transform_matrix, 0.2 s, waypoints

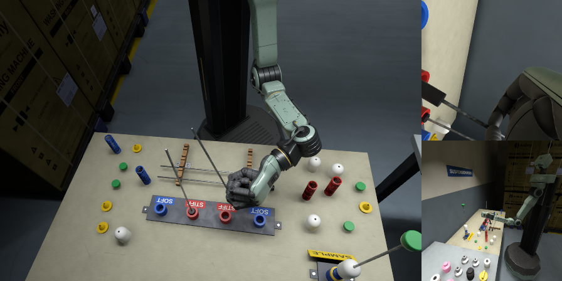R 458 -458 180, -67 -67 -32, 71 -71 0, 0, tips 22 48 128, 25 63 130, 8 54 76, -14 52 67. Base. Camera 712 -630 888, -48 28 -83, 60 79 -8
matrix: 0.223 0.706 -0.672 0.458 0.223 -0.708 -0.670 -0.458 -0.949 -0.001 -0.315 0.180; gripper: 0.000; thumb: 0.022 0.048 0.128; index: 0.025 0.063 0.130; middle: 0.008 0.054 0.076; ring: -0.014 0.052 0.067
base: 0.000 0.000 0.000

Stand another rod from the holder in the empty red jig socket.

matrix: 0.123 0.713 -0.690 0.471 0.119 -0.701 -0.703 -0.479 -0.985 0.004 -0.171 0.183; thumb: 0.025 0.063 0.119; index: 0.029 0.048 0.120
